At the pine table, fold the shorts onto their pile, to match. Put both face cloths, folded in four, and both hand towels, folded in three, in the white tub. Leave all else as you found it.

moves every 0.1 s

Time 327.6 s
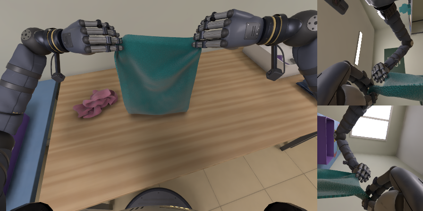C553 R529552342428539558430463438000t518543623i522559627m504554626r488549622l472551609e622581280 L471556345588524541452549573000t517454622i521438627m504442626r487449622l472447609e389592283 E500553

R500512480498500500500 L500511479499499501500m500510495e486503479
R500513481498500499500 L500513479498499501500
R500514481498500499500 L500514479498498502500
R500515482498500500500 L500515480498498502500i499522491
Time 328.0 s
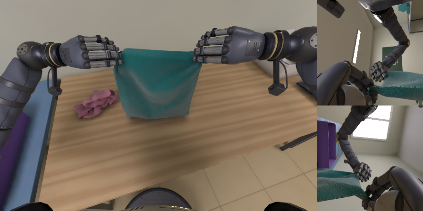C553 R529557333429541557430462440000t518543623i522559627m504554626r488549622l472551609e626582272 L471562336586527543449549571000t517455622i521438627m504443626r487449622l472447609e383593274 E500553

R500515482498500500500e510498480 L500515481498498501500
R500516482 L500515481498498501500
R500516482498501499500 L500515481499498502500
R500515483 L501516481499498502500
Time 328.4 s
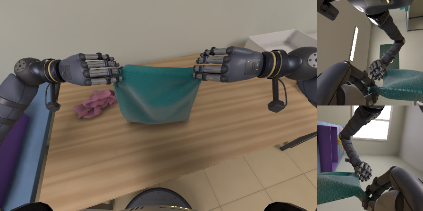C553 R529564326429543556430461441000t518543623i522559627m504554625r488549622l472551609e630581263 L471568329584530545446550568000t519455622i524439627m504445625r487449622l472447609e379595264 E500553

R500515483 L500515481498498501500e490496477
R500516483498500500500 L500515481498498501500e490496477
R500516482 L501515482498499502500e494503478
R500516483498500499500 L501516482498499502500e499508479
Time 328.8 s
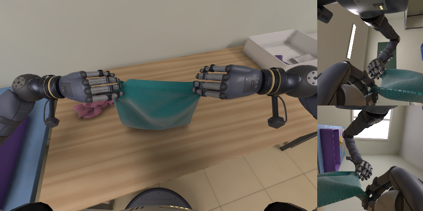C553 R529570319430544556429459443000t518543623i522559627m504554625r488549622l472551609e633580254 L471575320582533547443550565000t519455622i524439627m504445625r487449622l472447609e376594254 E500553

R500516483498501499500 L501516482498498502500e498505477
R499516484 L500516483e495500477
R499513487499500500500 L500513486499499501500e496498482
R500509491 L500509491499499501500
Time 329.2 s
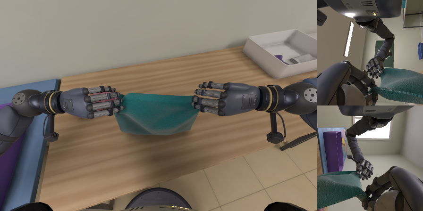C553 R529578311431546555428459444000t518543623i522559627m504554625r488549622l472551609e635578248 L471583313580536548440551562000t519455622i524439627m504445625r487449622l472447609e375595246 E500553

L500505496
hold
hold
R500500500
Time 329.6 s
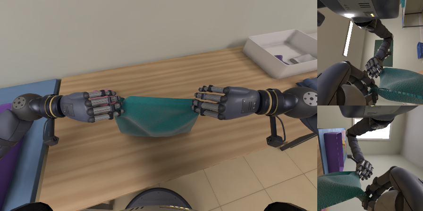C553 R529579310431546555428459444000t518543623i522559627m504554625r488549622l472551609e636577246 L471584311580536548440550562000t519455622i524439627m504445625r487449622l472447609e374595244 E500553

hold
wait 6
B504500500
B515500500
B531500500
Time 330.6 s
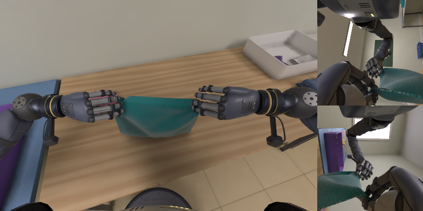C553 R529579311431546555428459444000t518543623i522559627m504554625r488549622l472551609e636577248 L471584312580536548440550562000t519455622i524439627m504445625r487449622l472447609e374595245 E500553

B543500500
B546500500
B540500500
B526500500
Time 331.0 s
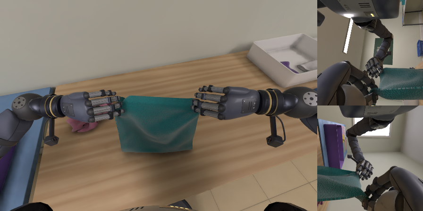C553 R529580310431547555428458444000t518543623i522559627m504554625r488549622l472551609e636577244 L471584311580537548440551561000t519455622i524439627m504445625r487449622l472447609e374595242 E500553

hold
hold
hold
hold
